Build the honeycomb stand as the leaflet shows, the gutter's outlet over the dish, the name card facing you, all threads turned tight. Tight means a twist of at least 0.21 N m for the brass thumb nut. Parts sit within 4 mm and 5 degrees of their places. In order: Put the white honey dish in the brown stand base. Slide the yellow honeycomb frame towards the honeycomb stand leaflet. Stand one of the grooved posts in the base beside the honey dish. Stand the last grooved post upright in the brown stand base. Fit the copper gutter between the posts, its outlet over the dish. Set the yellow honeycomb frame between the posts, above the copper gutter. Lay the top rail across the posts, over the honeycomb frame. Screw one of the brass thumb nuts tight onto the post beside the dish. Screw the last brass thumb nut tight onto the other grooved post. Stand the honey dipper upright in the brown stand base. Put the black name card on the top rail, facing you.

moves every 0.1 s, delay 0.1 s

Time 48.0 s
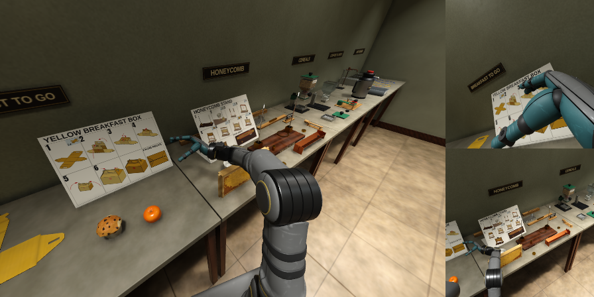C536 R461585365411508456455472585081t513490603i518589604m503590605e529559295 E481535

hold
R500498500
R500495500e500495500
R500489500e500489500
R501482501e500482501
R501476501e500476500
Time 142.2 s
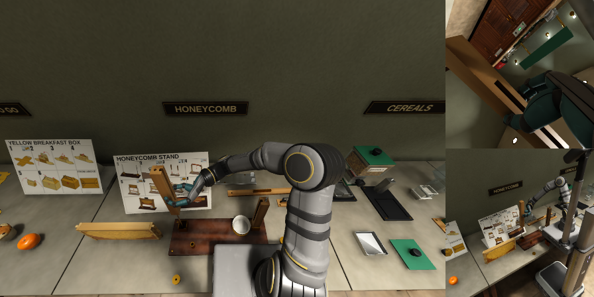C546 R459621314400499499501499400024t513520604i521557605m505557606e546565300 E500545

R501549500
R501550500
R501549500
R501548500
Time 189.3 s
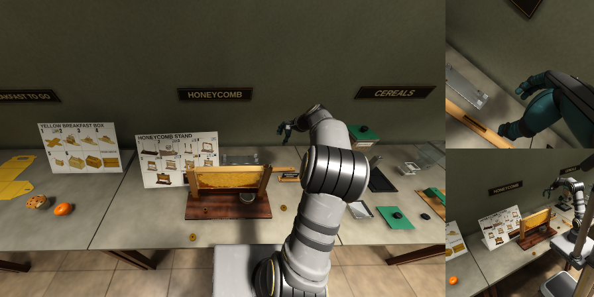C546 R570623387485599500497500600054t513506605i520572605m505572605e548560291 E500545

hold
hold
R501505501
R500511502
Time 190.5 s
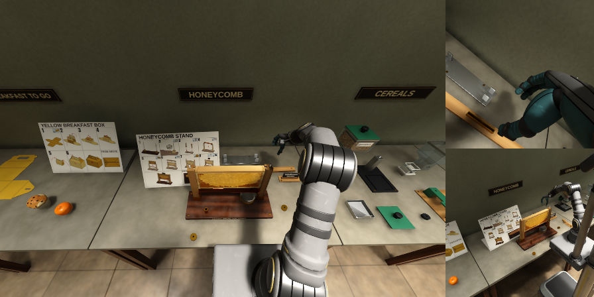C546 R570647392483598499496500600054t513506605i520572605m505572605e554568301 E500545

R501566511500499502500
R500563510500499502500
R500555508500500502500
R499545506
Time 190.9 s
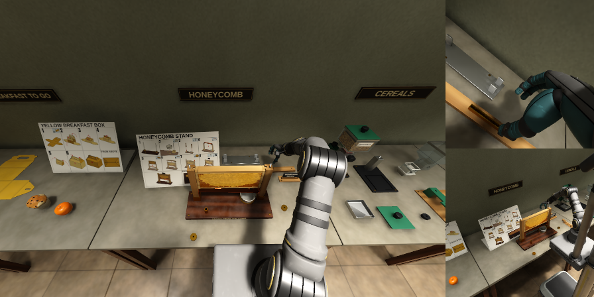C546 R571668395481598499495500600054t513506605i520572605m505572605e561579309 E500545

R498532504
R498521502
R499512501
hold
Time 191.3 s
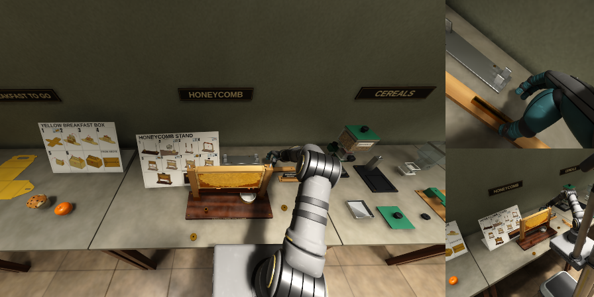C546 R570680397479598499495500600054t513506605i520572605m505572605e564587313 E500545

hold
hold
hold
R498505500
R496511500
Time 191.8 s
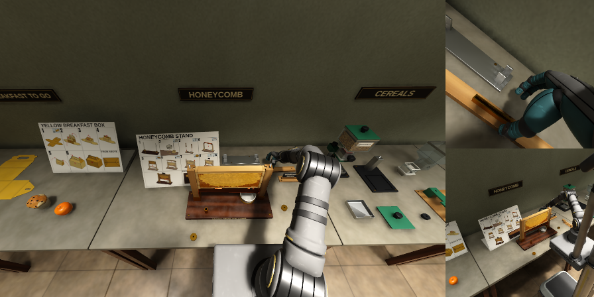C546 R570682397479598499495500600054t513506605i520572605m505572605e564588314 E500545

R494521499
R492528499
R492531499e504519507
R493529499t500503500i500498500m500497500e503519507
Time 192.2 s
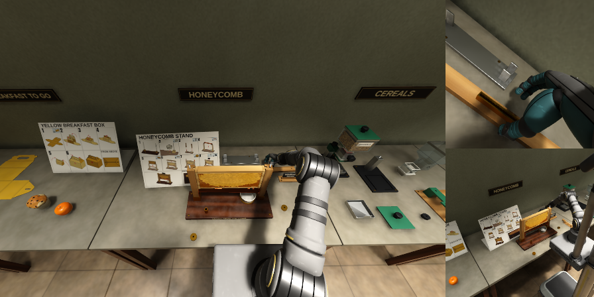C546 R569687397479598499495500600054t513506605i520572605m505572605e565591315 E500545

R495523500t500505500i500496500m500495500
R496517500t500505500
Rt500505500i500495500m500495500
Rt500504500i500496500m500496500
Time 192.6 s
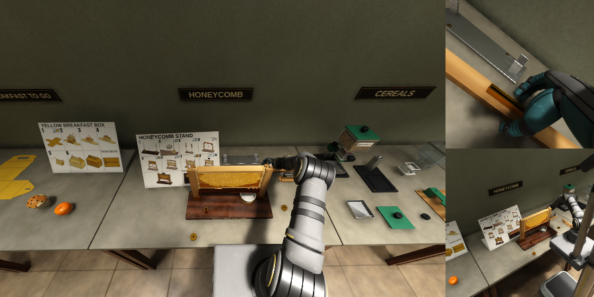C546 R567695397479598499495500600047t513509605i520569605m505569605e566596316 E500545

Rt500504500i500498500m500498500
Rt501514498i500493499m500493499
Rt502526494i499487498m500487497
R500501499t503536486i499480495m499480494
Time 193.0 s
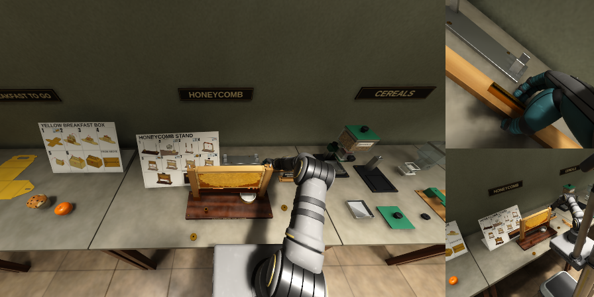C546 R566696397479598499495500600037t513516604i520565605m505565605e567597317 E500545

Rt503527489i499485496m499485495
Rt503529488i498482495m499483494
Rt503531486i498481495m500481494
hold
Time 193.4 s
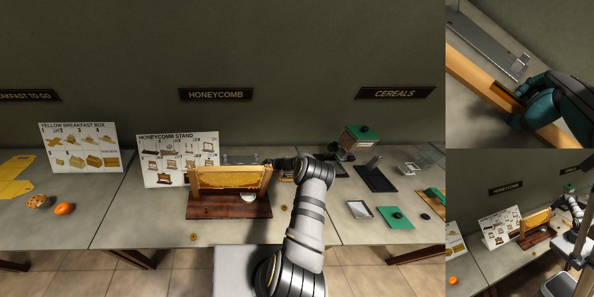C546 R566696397479598499495500600026t513523604i520561605m505561604e567597317 E500545

Rt503532485
hold
Rt503531486i498483495m499483494
Rt503530487m498484494
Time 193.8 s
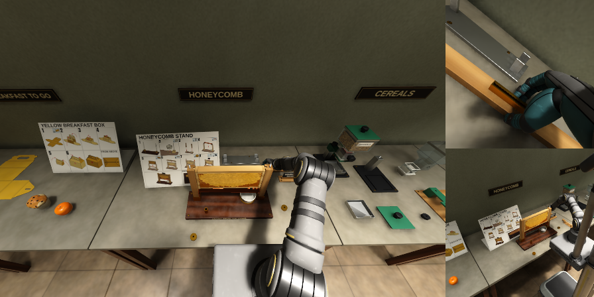C546 R567696397479598499495500600026t513522604i520560605m506560605e567597317 E500545

Rt503529488i498484496
R500497500t503528489m499485495
R500493500i499485496
R500485500
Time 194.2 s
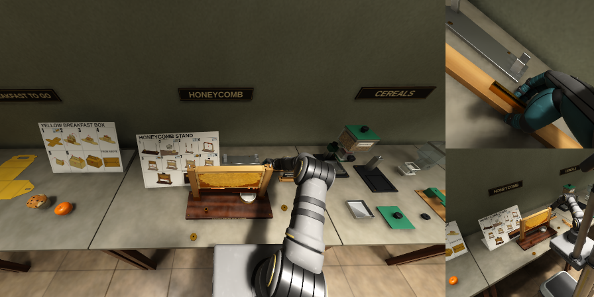C546 R567696397479598499495500600026t513522604i519560605m505560605e567596316 E500545

R500477500t502527489
R500466500
R500456499
R496447497t502526490i498486496m499486495
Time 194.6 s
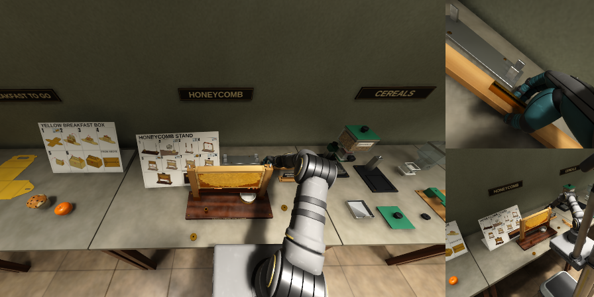C546 R566689397479598499495500600026t513522604i520560605m506560605e565592315 E500545

R492442493t502525490
R486439488
R480438483
R474438478
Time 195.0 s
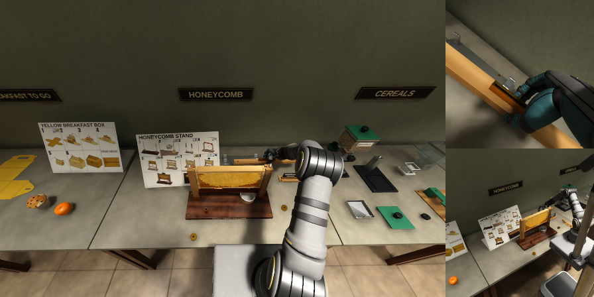C546 R564673395479598499495500600026t513522604i520560605m505560605e560580310 E500545

R468439473
R465440470500501501500
R463441469
R463442468
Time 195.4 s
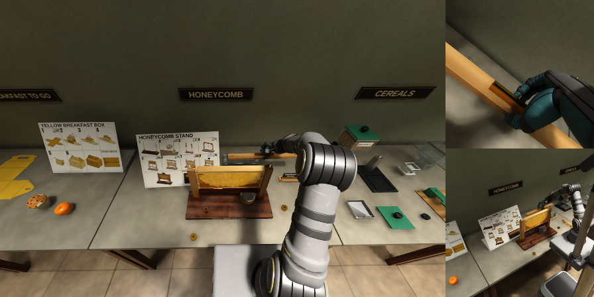C546 R554652387479598500496500600026t513521604i519560605m505560605e552566299 E500545

R462443468499501500500
R461446467
R458450465499501500500
R455456462500501500500
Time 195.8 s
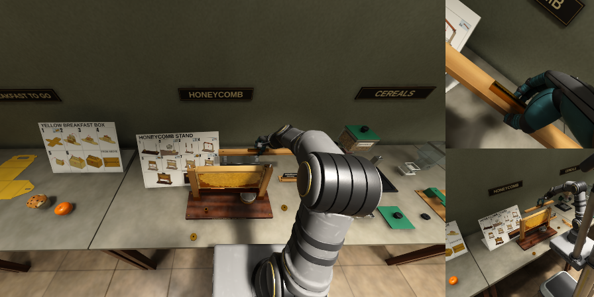C546 R542634377479598499497500600026t513521604i519560605m505560605e544556283 E500545

R453461460
R450467458500501500500
R449471458500501500500
R452479460
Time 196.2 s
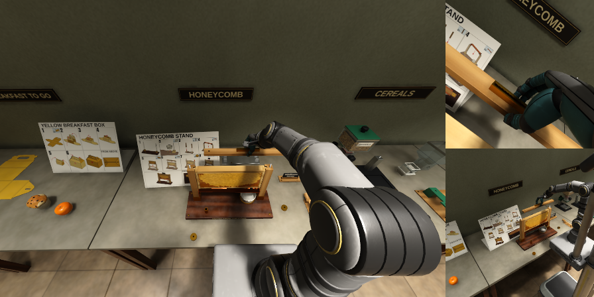C546 R527622364479598500498499600026t513521604i519560605m505560605e542551266 E500545

R457486464500501500500
R466494471
R474500479
R484505487499501501500
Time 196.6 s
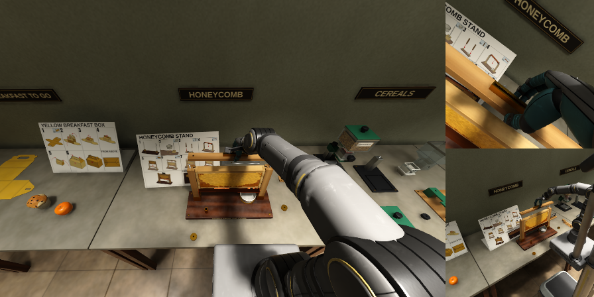C546 R514618353480598501499499600026t513521604i519560605m505560605e542551254 E500545

R491508493
hold
hold
hold
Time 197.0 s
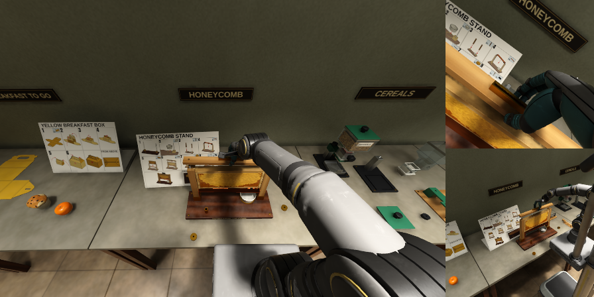C546 R510620350479598500500500600026t513521604i519560605m505560605e541551252 E500545

R501500501
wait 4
R501500501
hold
hold
R501500501
R501501501500499499500
R500502501
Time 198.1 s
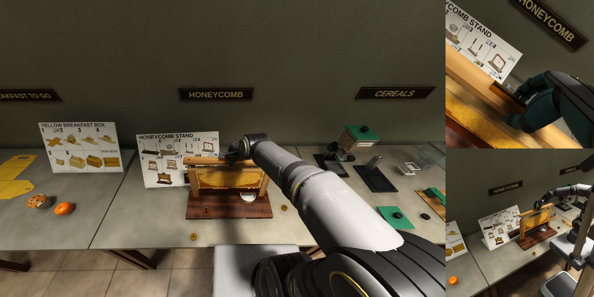C546 R510620351479598500500500600026t513521604i519560605m505560605e541551252 E500545

R500502501501499498500
R500502501
hold
hold
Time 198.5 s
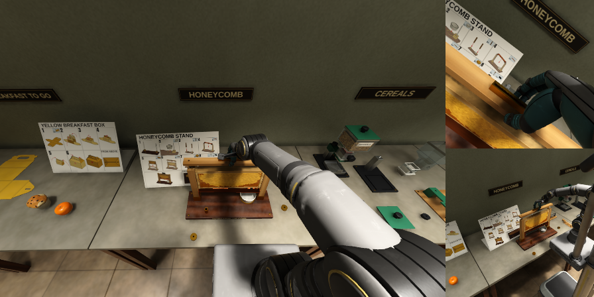C546 R510621351481598501499499600026t513521604i519560605m505560605e541551252 E500545

hold
R500500500
R500501500
R500502500
R500503500
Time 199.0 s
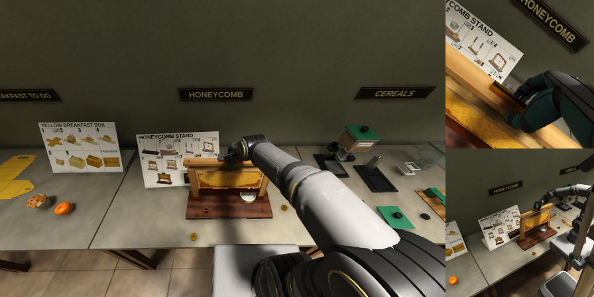C546 R510621351481598501499499600026t513521604i519560605m505560605e541551252 E500545

R500505500
R501506500
R501507501
R501506501
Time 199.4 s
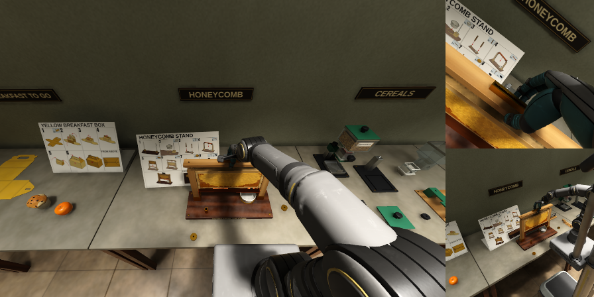C546 R510623351481598501499499600026t513521604i519560605m505560605e541551253 E500545

hold
hold
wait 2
R501502500
R501504500t502526490m499485494
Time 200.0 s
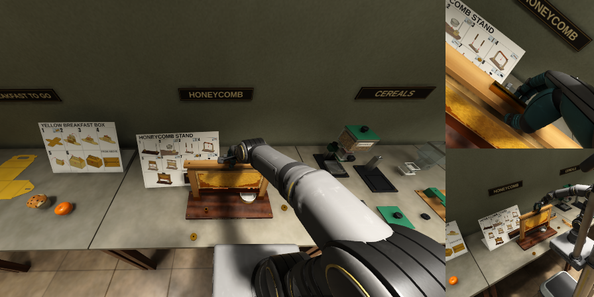C546 R510625351481598501499499600026t513521604i519560605m505560605e541551253 E500545

R501507500
R500509501
R500509501
R501508501
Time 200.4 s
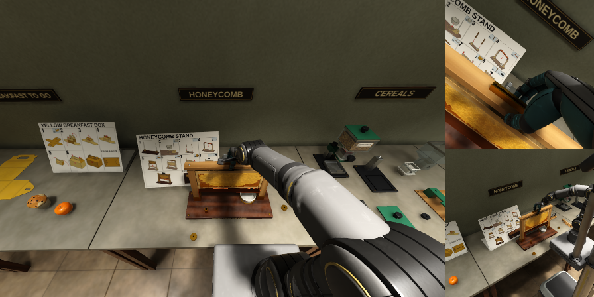C546 R510626351481598501499499600026t513521604i519560605m505560605e541551254 E500545

R501505500499499500500
hold
hold
R501501501500500500500
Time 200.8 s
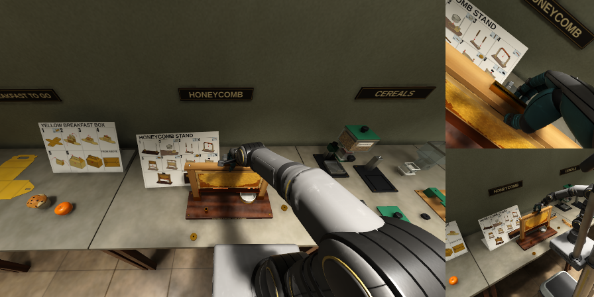C546 R510628351481598500498499600026t513521604i519560605m505560605e541551255 E500545

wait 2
Rt501521493i499489497m500489496
Rt500507498i500496499m500496499
Rt500499500i500501500m500501500
Rt500499500i500501500
Rt500499500i500502500m500502500
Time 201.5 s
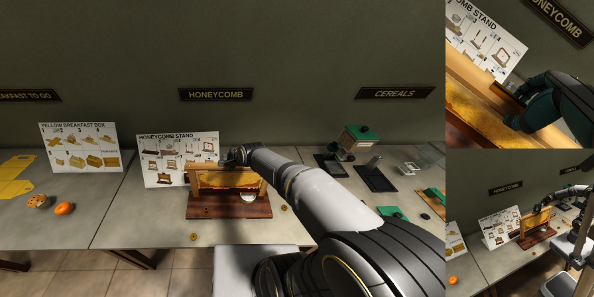C546 R510629351481598500498499600029t513519604i519561605m505561605e541551255 E500545

Rt500498500i500502500m500502500
Rt500494500i500506500m500506500
Rt500490500i500508500m500509500
Rt500492500i500506500m500506500
Ri500502500m500502500
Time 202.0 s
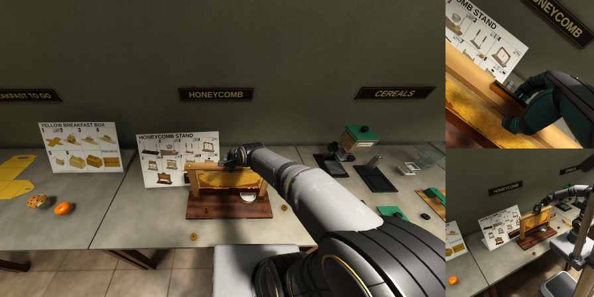C546 R510629351481598500498499600040t513514604i519567605m505567605e541551255 E500545

Rt499499500
R501496500
R502492500
R505485500
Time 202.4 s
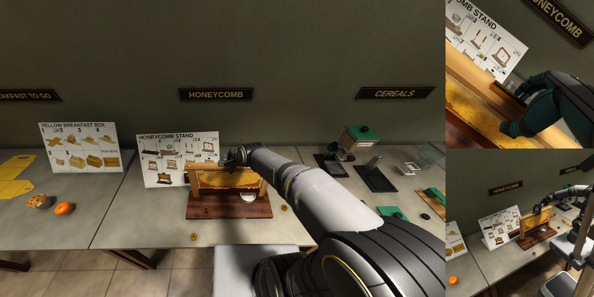C546 R510628351481598500498499600047t513510604i519569605m505569605e541551255 E500545

R508480501t500498500i500502500m500502500
R516475501
R525472501
R538473501
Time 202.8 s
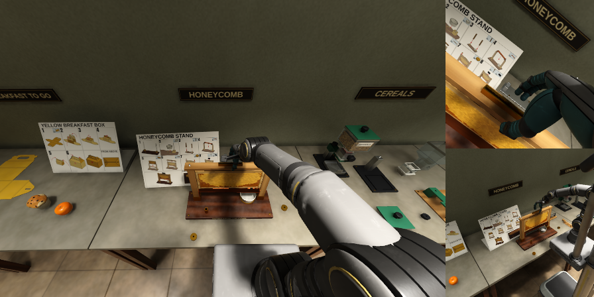C546 R513622351481598500498499600049t512509604i520570605m505570605e541551253 E500545

R549475501
R559479501
R565483501500499499500
R568489500501498498500
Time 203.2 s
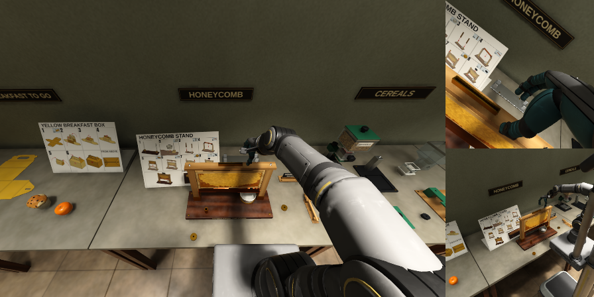C546 R528614351481598500498499600050t512508604i520571605m505571605e544552249 E500545

R567494499502496496500
R565501497504493493500
R562507496506489490500
R560514494508486488500
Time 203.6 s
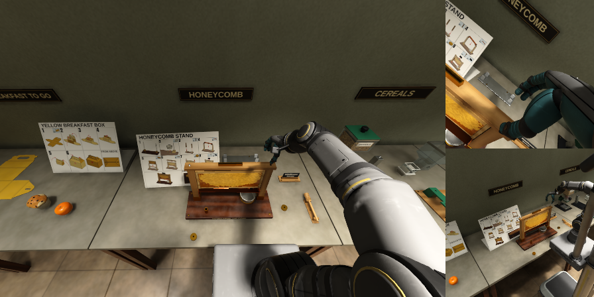C546 R549613350485599502493497600050t512508604i520571605m505571605e546552248 E500545

R557519493509484486500
R557522492510483485500
R555523492510483484500e514501507
R555524491510482484500e514500511
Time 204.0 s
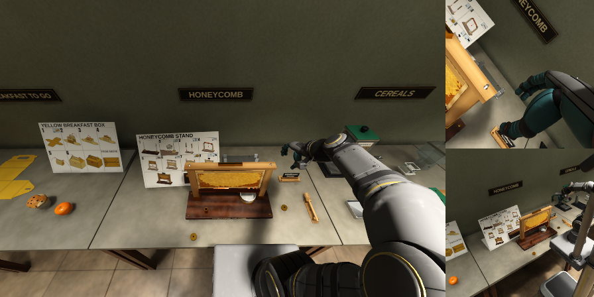C546 R567618348497599511475489596050t512508604i520571605m505571605e549552249 E500545

R552526491509482485500e511500518
R543528492506483488500e504498528
R533527493504485490500e489497542
R524526494502486492500e467499568
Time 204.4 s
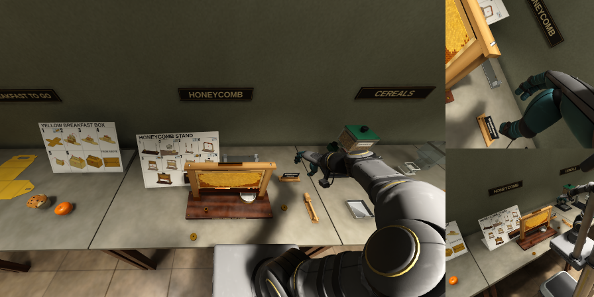C546 R582627345508598520456486588050t512508604i520571605m505571605e553552254 E500545

R517534494500484494500e459508589
R510545494497482496500e470520595
R501558494494480500500e488530588
R494566493490479502500e503535575
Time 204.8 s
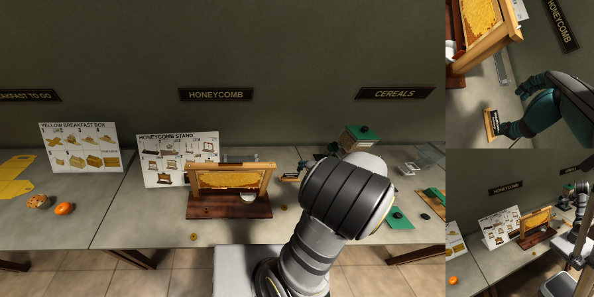C546 R587637343511597521440490579050t512508604i520571605m505571605e543553277 E500545

R489570491488479504500e509538565
R486570491487479504500e512540556
R486568491488480504500e512542549
R487564493489482503500
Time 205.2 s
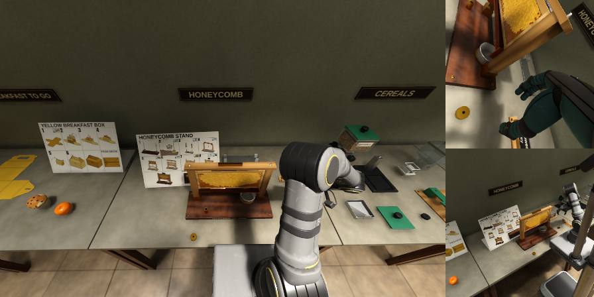C546 R584659340504599510423497564050t512508604i520571605m505571605e544565299 E500545

R489556494491485503500
R491546495493489502500
R495534497496493501500
R497523498498496500500
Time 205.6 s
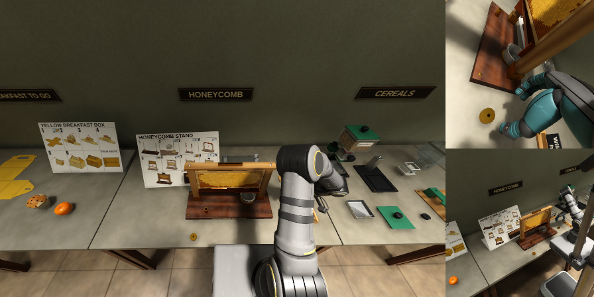C546 R580676338500600501414500551050t512508604i520571605m505571605e548577311 E500545

hold
hold
R500502500
hold
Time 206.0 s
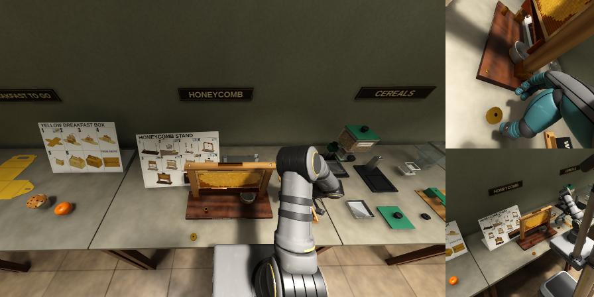C546 R580681338500600500413500549050t512508604i520571605m505571605e549580313 E500545

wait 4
R500499500
hold
hold
R500505499
R500512499
R499522499e504516509
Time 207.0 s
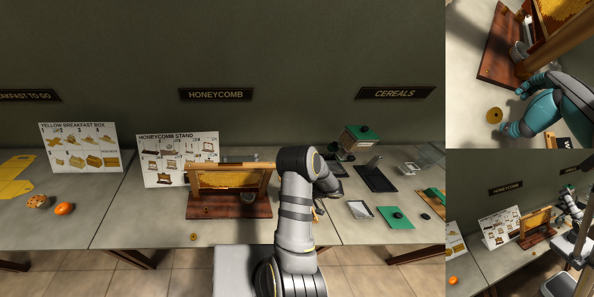C546 R580681338500600500413500549050t512508604i520571605m505571605e549580314 E500545

R499529499e506521512
R499531500
R500529500t500504500i500497500m500498500
R500523500t500506500i500495500m500495500
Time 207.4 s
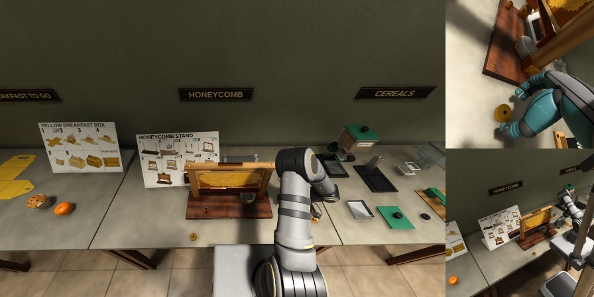C546 R579689337500600500413500549050t512508604i520571605m505571605e551586317 E500545

R500516500
R500509500t500505500i500495500m500496500
Rt500502500i500499500m500499500
R500502500t501514498i500493499m500494499
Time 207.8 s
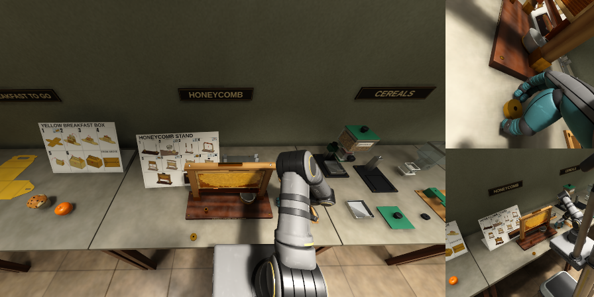C546 R579695337500600500413500549040t513514604i520566605m505566605e553590318 E500545

Rt500503500i501496500m500496500
Rt500503500i500496500m500491500
Rt500495501i500497501m500496501
Ri500496501m500496501
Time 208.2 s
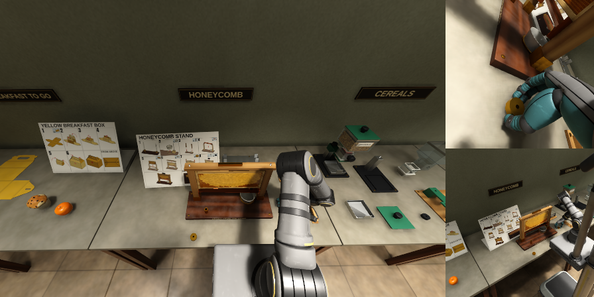C546 R579696337500600500413500549028t513520604i520561605m505561605e553590318 E500545

Ri500495500m500497500
Rt500507499i500497499m500497499
Rt501520495i499492497m500491496
Rt503532489i498487495m500486494
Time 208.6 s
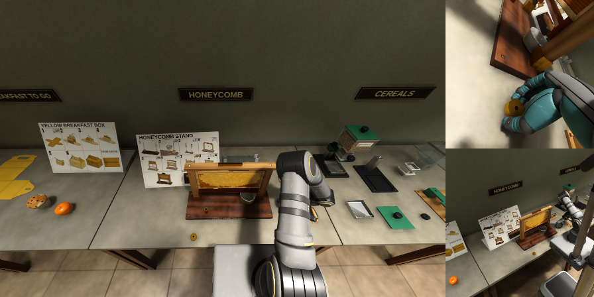C546 R579696337500600500413500549026t513517604i520556605m505556605e553590318 E500545

Rt504534486i498484494m499483493
Rt503532487
Rt503529488i498485495
Rt502525490i498487496m501487494
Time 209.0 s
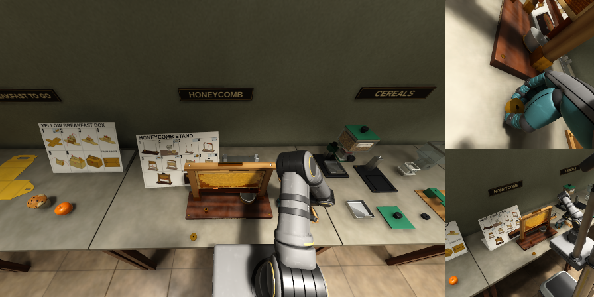C546 R579696337500600500413500549020t513523604i520555605m504556605e553590318 E500545

Rt501521493i499490498m502489496
Rt500517495i499492498m501491497
Rt500514496i499494498m500492497
R500499500t499509498i499496499m500495498
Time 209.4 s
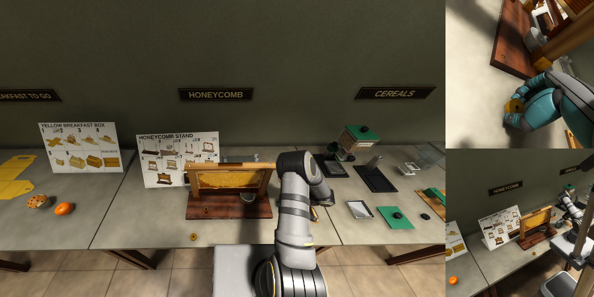C546 R579696337500600500413500549021t514522604i520555605m505556605e553590318 E500545

R500496500t499507498i500497499m500496498
R500492500t499506498m500495498
R500485500t500508498
R500477500t501512497i499495499m500493498
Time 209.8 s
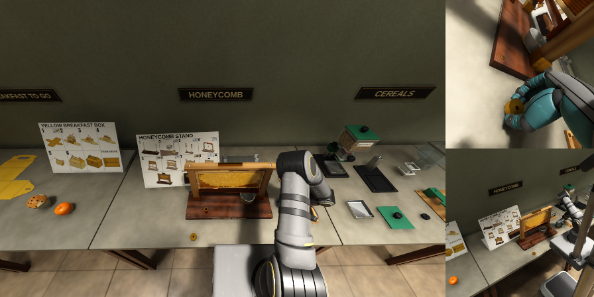C546 R579695337500600500413500549022t513521604i520555605m505556605e552590318 E500545

R501466500t501519495i499492498m500490497e490479490
R501456500500499500500t502521494i499491498m500489496
R502447501501497500500i499490497m500488495
R504441503502495498500t501519495i498491498m500489496
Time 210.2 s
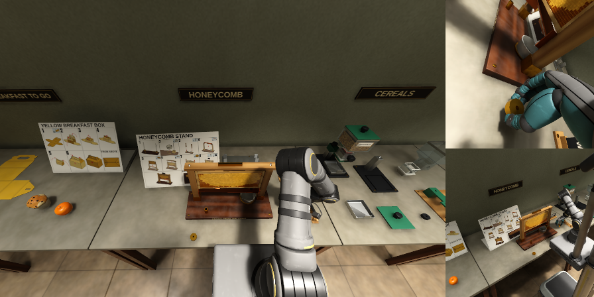C546 R579686337500600500413500549021t513522604i520555605m505556605e550583315 E500545

R507436504504491497500t501516496i498493498m500491497e487466475
R510434506505487495500t501514496i499494498m499492497e488469474
R514434507507483493500t501511497i499496499m499493498e491473475
R517435508508481491500t501509498i499497499m500494498e494476476
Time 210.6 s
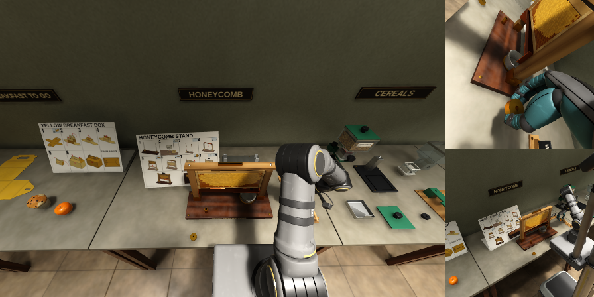C546 R581667339503600504409501542021t513521604i520554605m505556605e546573308 E500545

R519435509509479490500t501508498i499497499m500495498
R518436509509478490500m500494498
R513439509508477492500
R506444510506477493500t500511498i500495499m500493498
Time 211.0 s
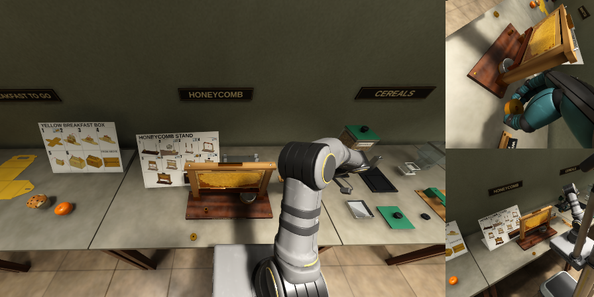C546 R587646342511598515403508522022t513521604i520555605m505556605e544565300 E500545

R493451510502477495500t500513497m500492497e496493490
R480458511499477497500t500514497i499494499
R464466511494478500500t500513497i499495499
R452473512491478502500t501512498i499496499m500494498e491497495
